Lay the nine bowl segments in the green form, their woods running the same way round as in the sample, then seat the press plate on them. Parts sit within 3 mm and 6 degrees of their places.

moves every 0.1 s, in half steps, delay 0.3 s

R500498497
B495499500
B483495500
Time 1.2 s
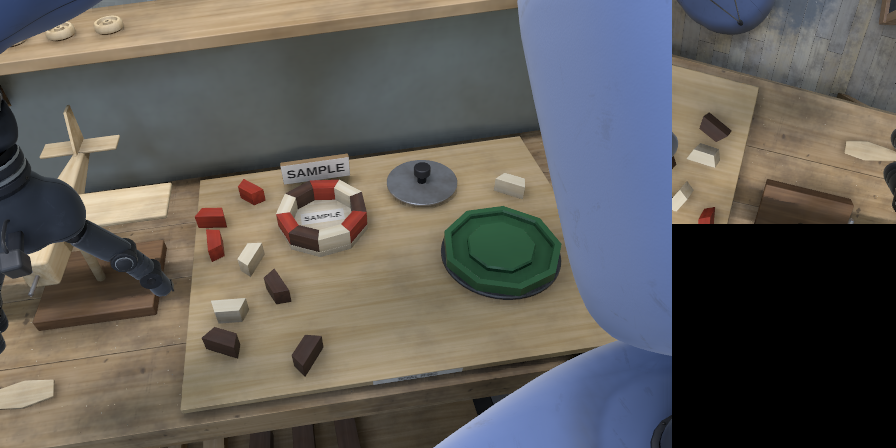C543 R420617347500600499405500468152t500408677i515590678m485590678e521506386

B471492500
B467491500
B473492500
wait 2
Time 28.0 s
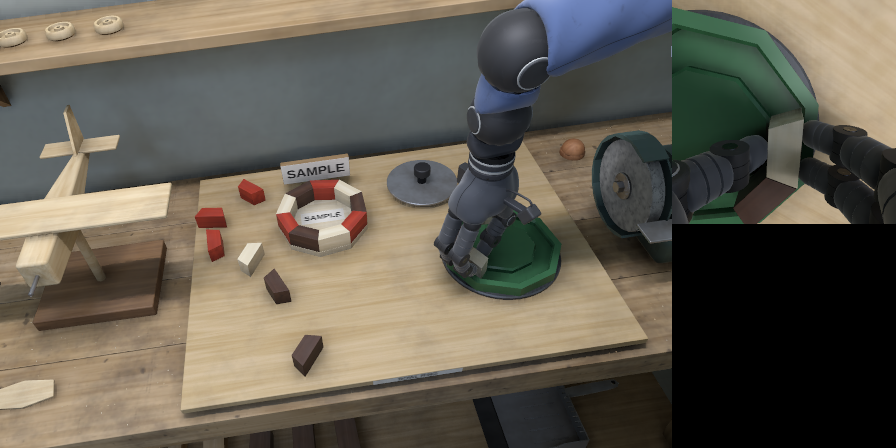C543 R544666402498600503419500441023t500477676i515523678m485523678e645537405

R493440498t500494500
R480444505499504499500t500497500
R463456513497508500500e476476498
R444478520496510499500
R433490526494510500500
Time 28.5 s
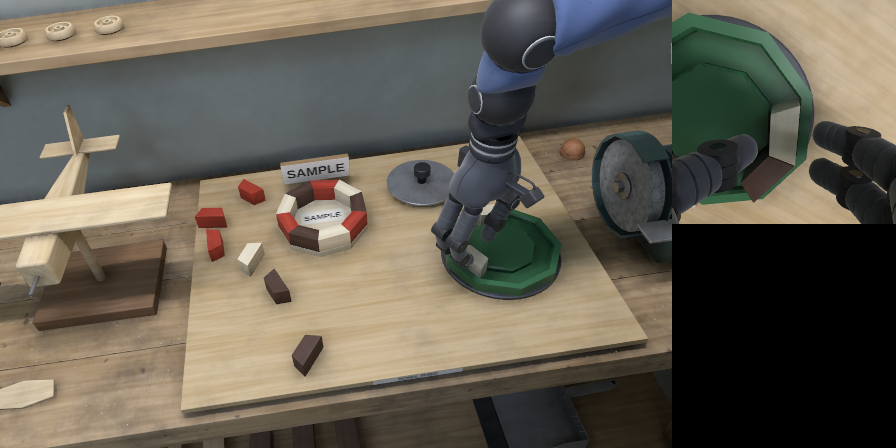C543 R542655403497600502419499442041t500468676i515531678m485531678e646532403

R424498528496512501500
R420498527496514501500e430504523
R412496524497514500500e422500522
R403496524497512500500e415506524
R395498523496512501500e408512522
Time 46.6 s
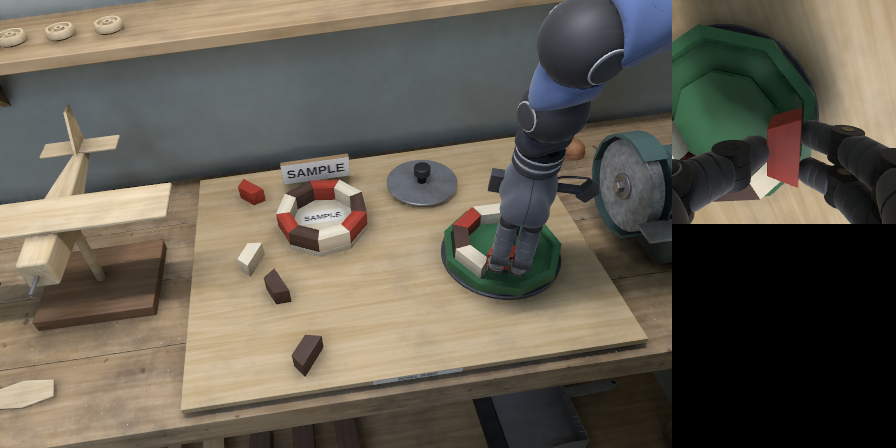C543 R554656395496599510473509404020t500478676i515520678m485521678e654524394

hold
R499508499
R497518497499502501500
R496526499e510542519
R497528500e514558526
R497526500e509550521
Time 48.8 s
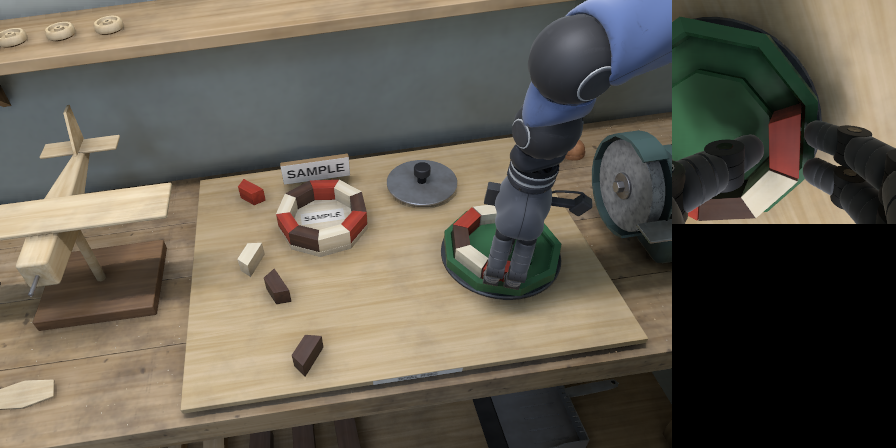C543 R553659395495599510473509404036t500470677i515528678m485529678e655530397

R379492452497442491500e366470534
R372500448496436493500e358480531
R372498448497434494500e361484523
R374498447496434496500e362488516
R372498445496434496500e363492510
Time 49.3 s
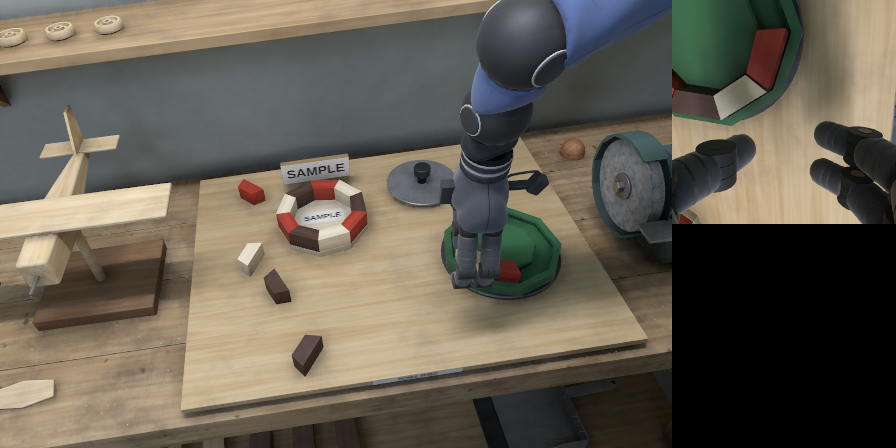C543 R530652386497600507513508401042t500467677i515532678m485531678e623519402

R372498448496436499500e367496500
R374504449496436499500e371502496
R382518452496440499500e377514496
R398530457496448499500e388524496
R431530472497466500500
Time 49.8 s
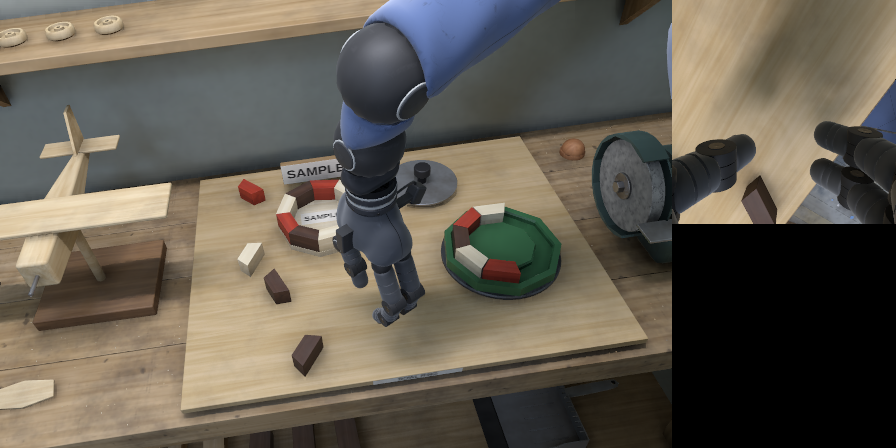C543 R497652372499600503567503426042t500467677i515532678m485531678e584515403

R462524484499482501500
R487512493500492503500
R497504497
hold
hold
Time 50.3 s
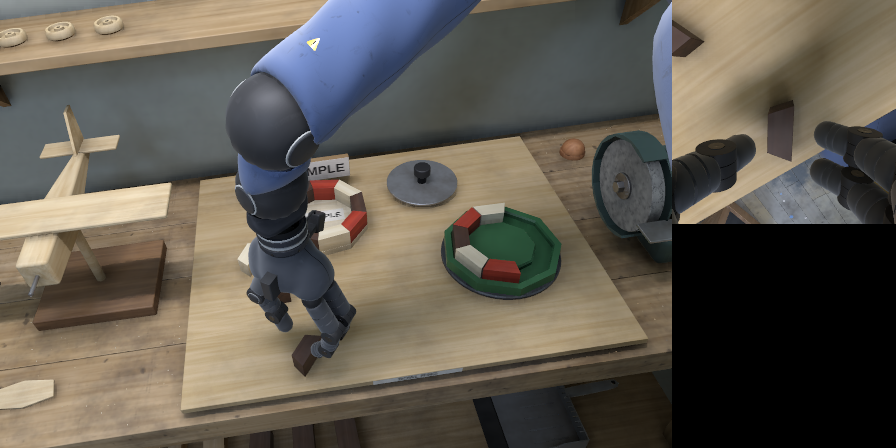C543 R478659364501600500588499453042t500467677i515532678m485531678e565520402

R499508499t500503500i500496500m500497500
R497520500t500503499i500497499m500498499
R499530501t500503500i500497500m500497500
R500534500t500503499i500498499
R500528500t500501500i500499500
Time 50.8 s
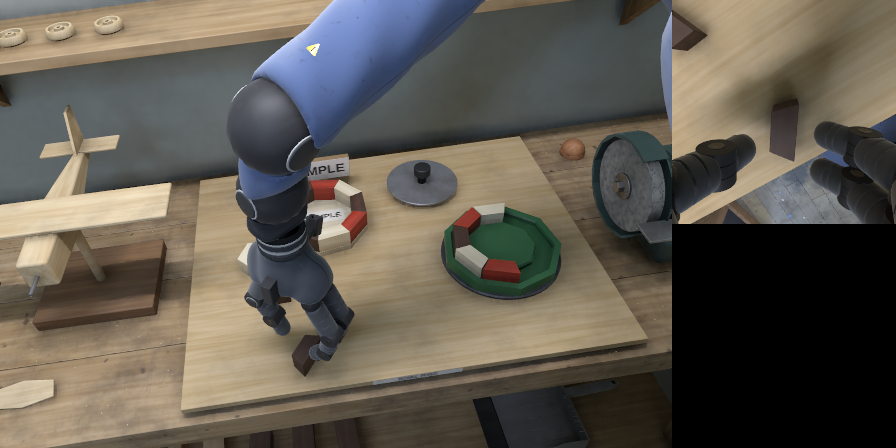C543 R478661364500600500589500454039t500469677i515530678m485530678e564521403

R499518499
R499508496
hold
hold
R499498499
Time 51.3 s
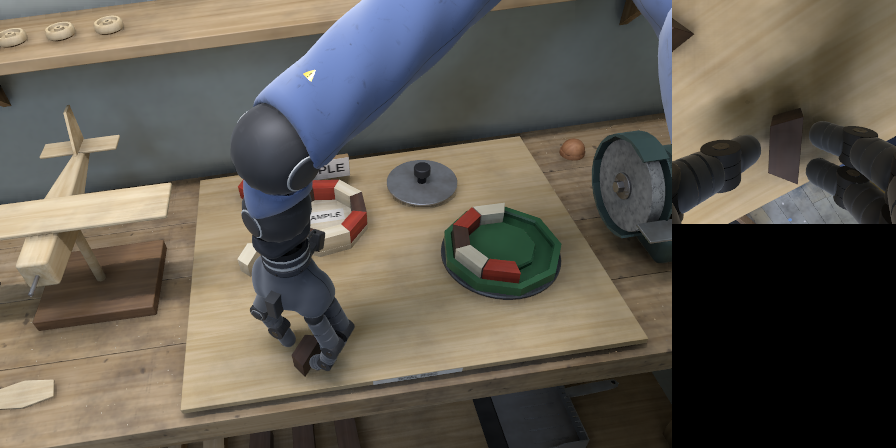C543 R478668365500600500589500454035t500471676i515528678m485528678e562526405

Rt500503500i500497500m500496500
R499500499t500504500i500496500m500495500
R500502497t500504500i500496500m500495500
R500504497501502499500t500504500i500496500m500495500
Rt500504500i500496500m500495500
R497500497t500504500i500496500m500495500
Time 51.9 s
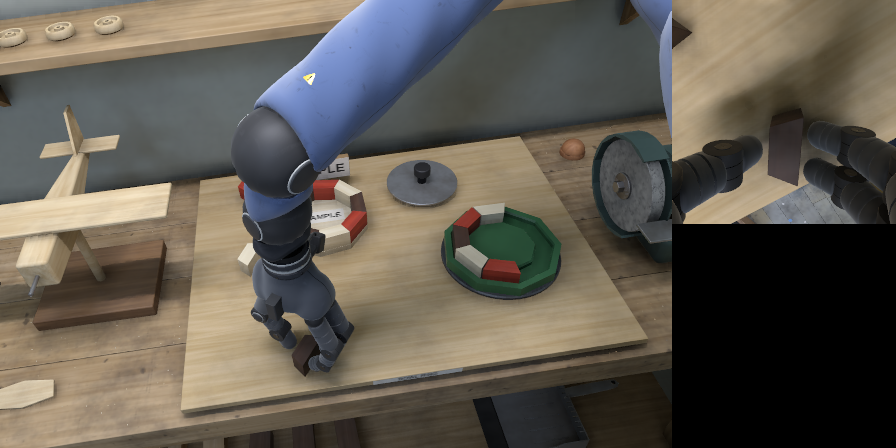C543 R478669365500600500589500454028t500474676i515525678m485524678e562526405

Rt500499500i500496500m500499500
Rt500501500i500499500m500498500
Rt500505498i500497499m500496498
R499496499t500510497i500495498m500493498
R500486497t500510497i500494498e506490497
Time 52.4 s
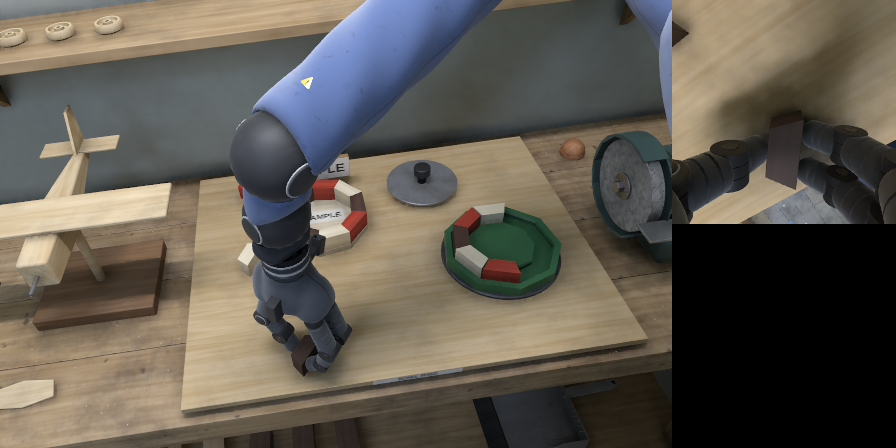C543 R478669365500600500588500453022t500476677i515521678m485521678e561527405

R500470497i500494498m500493498e513478493
R504446499t500509497i500493498m500492497e527468491
R516432502500504500500e545462490
R546438514500510500500e574464496
R576458524500514500500e596476505
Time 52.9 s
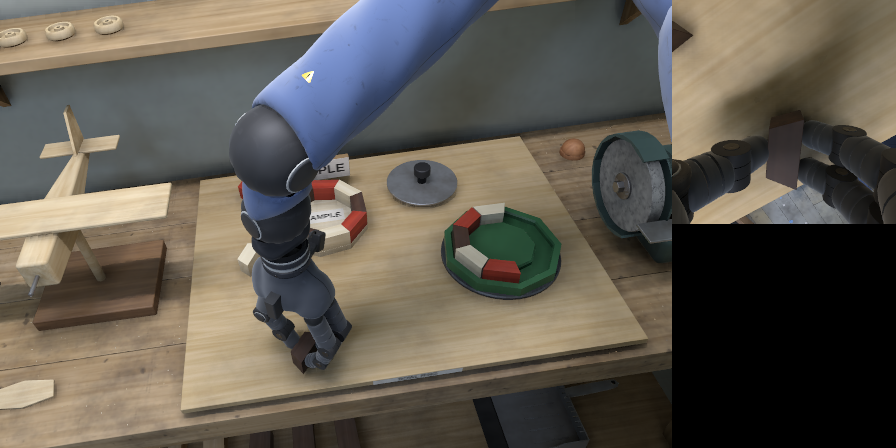C543 R478665365500600500588500453020t500478676i515521678m485520678e564522403

R600476535500520500500e616490511
R612490539500522500500e626502512
R618498542500524500500e633508508
R619498541499524499500e634510501
R618498539500524497500e633514497
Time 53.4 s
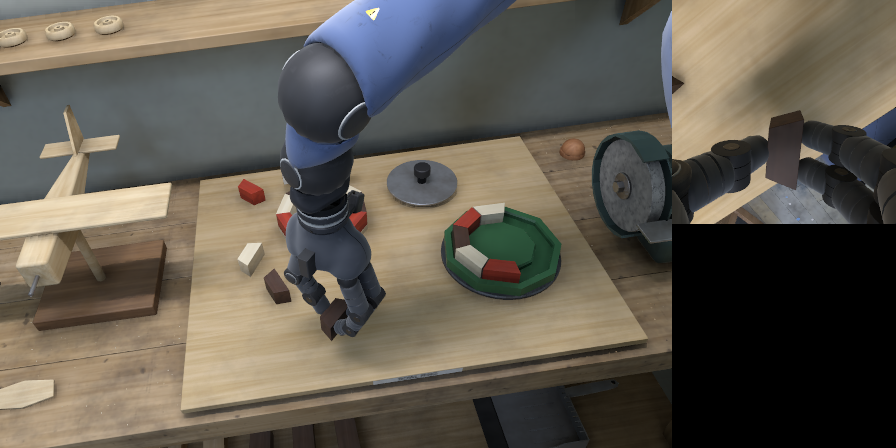C543 R496654372499600501582501442019t500478676i515521678m485520678e590516404

R618498539501524499500e636516489
R618498539501524499500e638518482
R619496541500524497500e638522473
R619496541500524497500e638526467
R617498541501524499500e634530460
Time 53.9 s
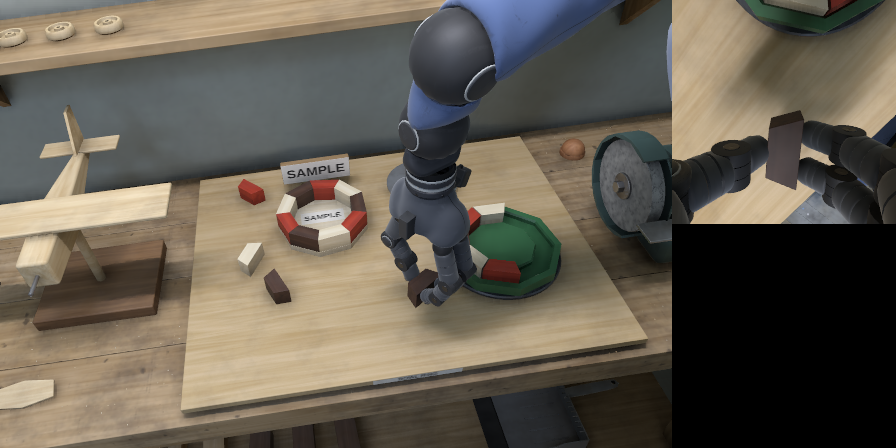C543 R528654383498600501567502426019t500478676i515521678m485520678e628519402

R608502538501522499500e622534460
R596504533501518499500e601536461
R563506522501512496500
R532506511501508496500
hold
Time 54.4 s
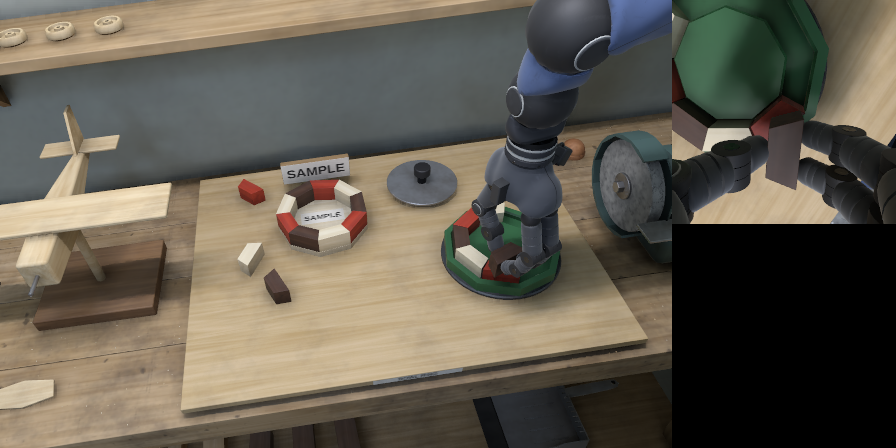C543 R558654394498600501550501413019t500478676i515521678m485520678e662527392

R500500500501500499500
hold
hold
R500508497
R497520497499500499500
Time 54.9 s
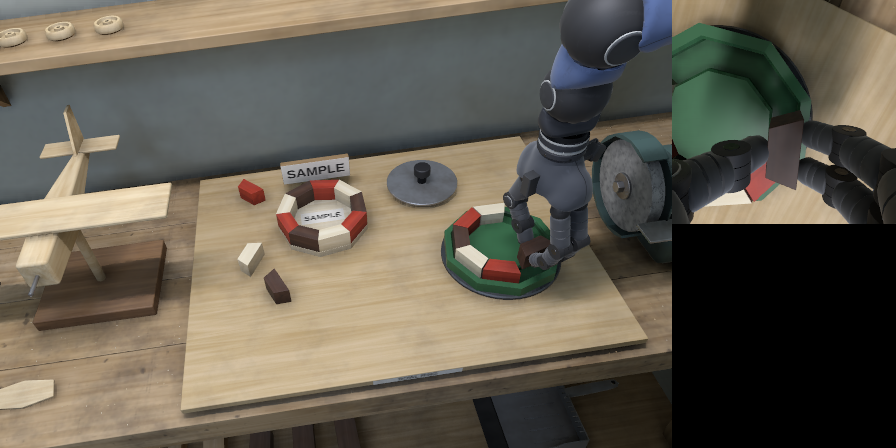C543 R565656397500600501546501411019t500478676i515521678m485520678e666529390

R496528499
R493530498
R496526499
R497520497
Re499504501
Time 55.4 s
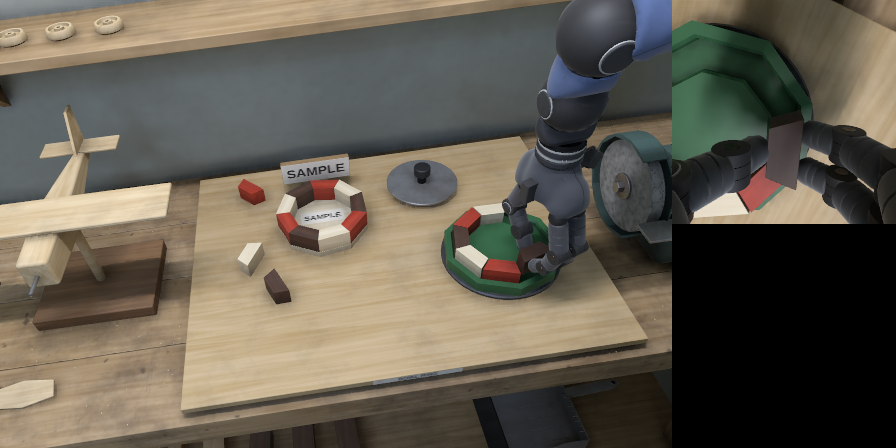C543 R565661397500600500546500411019t500478676i515521678m485520678e663532394

hold
hold
hold
R500500497t500508497i500494498m500494498
R500502497t500503499i500498499m500497499
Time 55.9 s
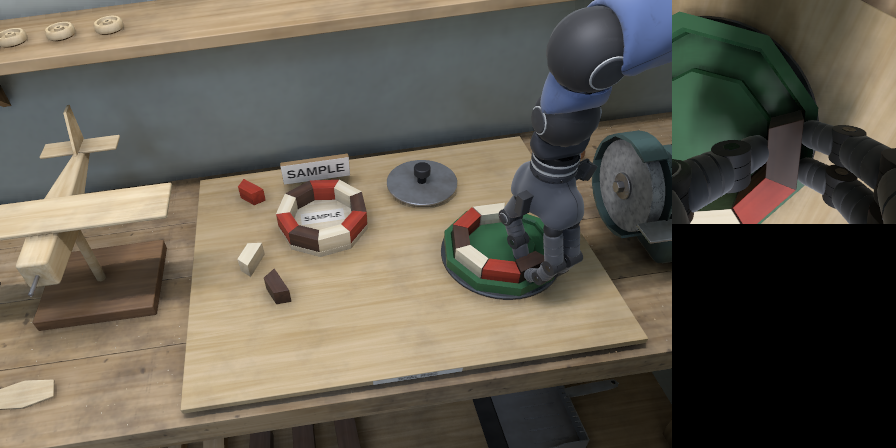C543 R565665397500600500546500411019t500478676i515521678m485520678e662533395

R499504496t500499500i500501500m500501500
Rt500498500i500502500m500502500
R497492497t500497500i500503500m500503500
R497480497t500496500i500504500m500504500
R496458499t500492500i500509500m500509500
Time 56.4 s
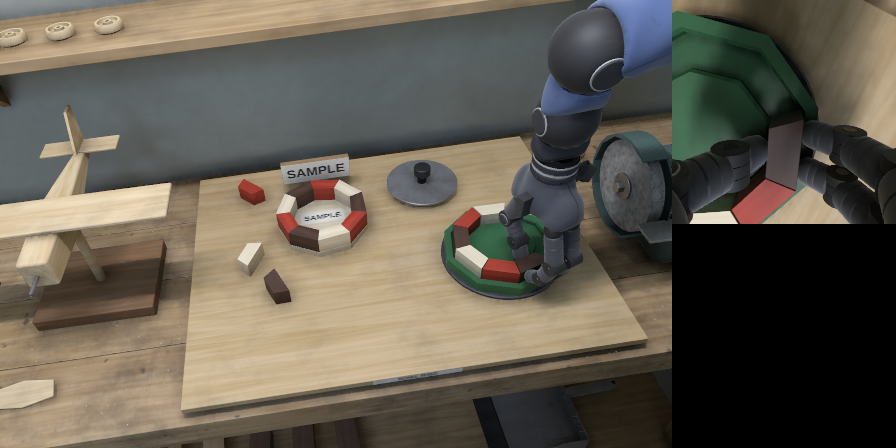C543 R565666397500600501546500411022t500477676i515522678m485521678e662534395

R487440498500498500500t500493500
R458442502500492500500m500506500e469464497
R425458508500486497500t500498500e432458518
R388476516500480497500e393468539
R368490519500476500500e375482546
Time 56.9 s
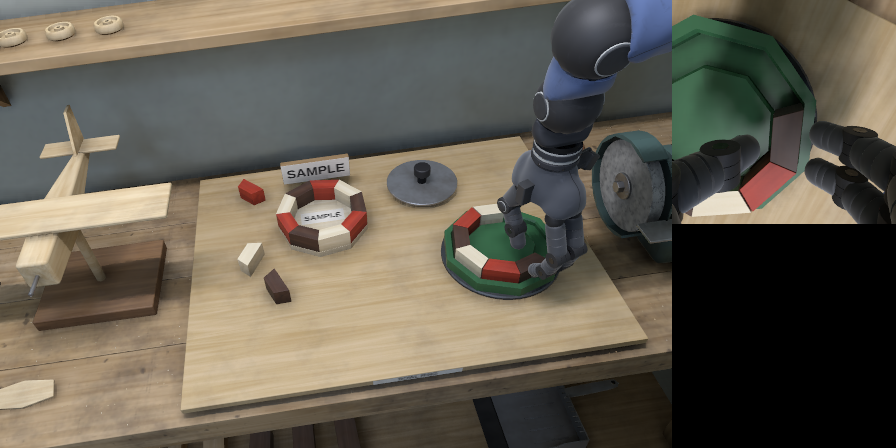C543 R563656397500600501547501412039t500468676i515530678m485530678e661528393

R362498518499474501500e372488543
R362498518499474501500e372492537
R360496518501474501500e372496531
R360496518501474501500e371500524
R360496518501474501500e372502517
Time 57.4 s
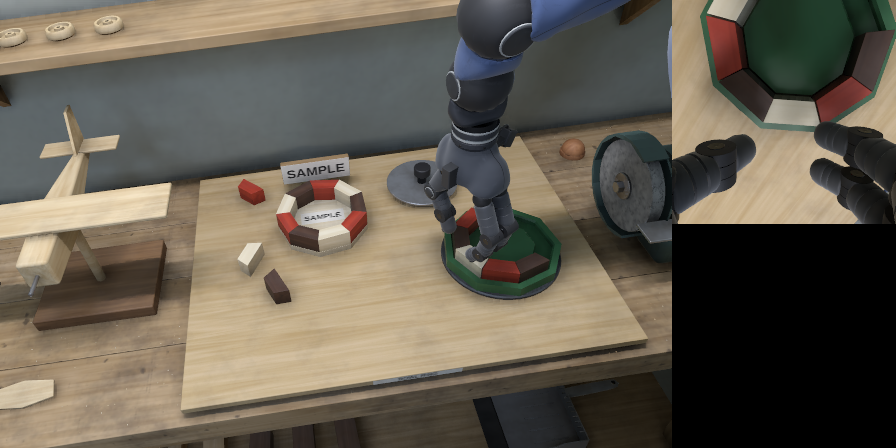C543 R532653402501600500564499423042t500467676i515532678m485531678e626520403

R361498520500474503500e375506512
R360498521500474503500e377508505
R361498520503474503500e377510499
R360500518503474503500e374514493
R362502518501476501500e376518489
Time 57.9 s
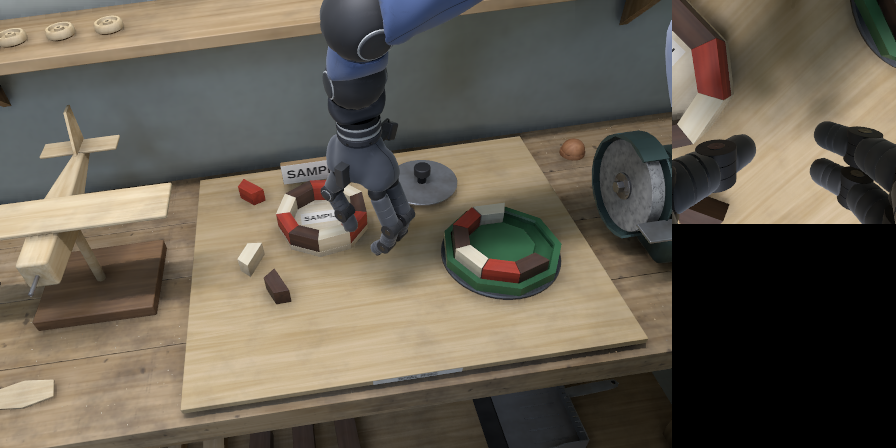C543 R495653407501600499580498440042t500467676i515532678m485531678e589520406

R371514519501476501500e383526488
R388526516503480503500e397530488
R425528511503486503500
R462522506503492503500
R487512504
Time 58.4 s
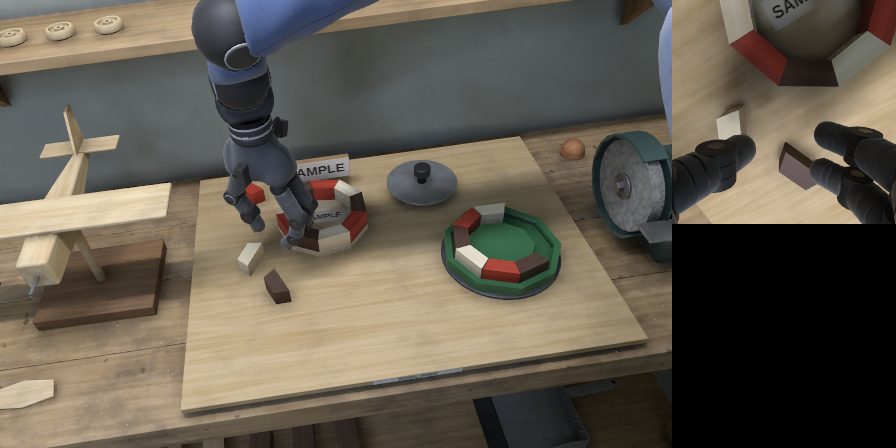C543 R459655412501600499592499460042t500467676i515532678m485531678e556524402

hold
hold
R500498497
R497500497500500500500t500503500i500496500m500497500
R499510499t500502500i500498500
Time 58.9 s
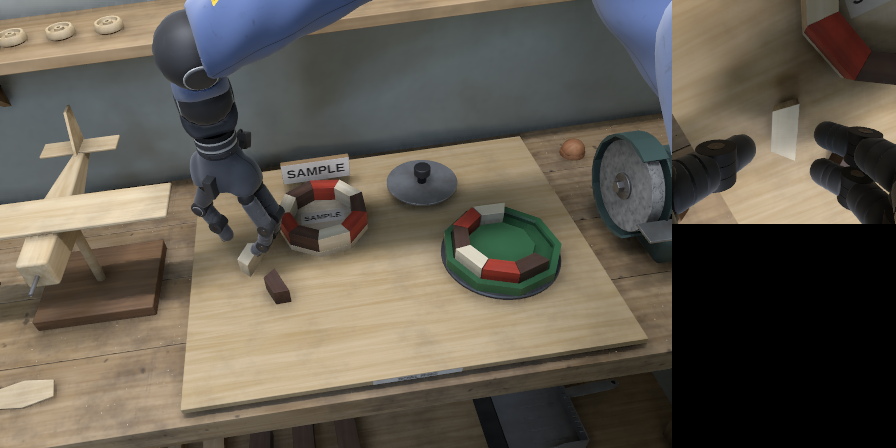C543 R451659414500600500594500465042t500467676i515532678m485531678e551527402

R500520500t500503500i500497500m500497500
R500530500t500502500m500498500
R500534500t500506499i500495499m500495499
R500530497t500500501i500499500m500499500
R500520497t500499500m500501500
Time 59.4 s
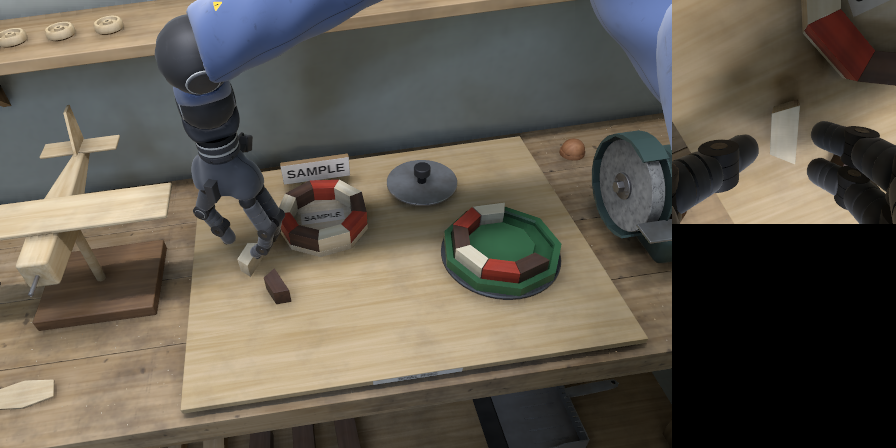C543 R451663414500600500594500465036t500470676i515529678m485528678e551530403

R499508499
R499502499500502500500t500499500
Ri500501500
hold
Rt500504500i500496500m500496500
